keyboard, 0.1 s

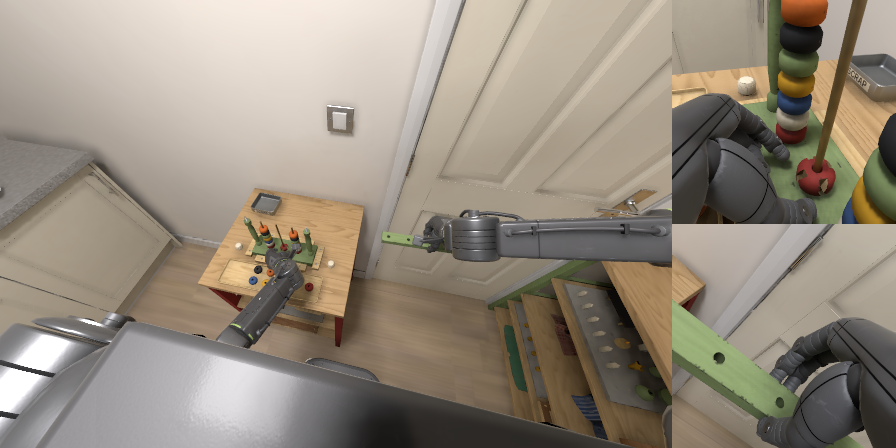R 234 484 291, 0 100 0, 22 0 97, 23, tips 11 21 104, 20 56 105, 6 57 105, -8 36 47, -18 35 43. L -202 735 405, 15 73 67, 98 0 -21, 22, tips 13 -16 104, 12 -64 105, 6 -36 62, -8 -34 56, -18 -33 50. Base. Head 12 54. Camera 1581, 0 81 59, 100 0 0

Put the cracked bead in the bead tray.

R> x15 L> d1 f1 w4
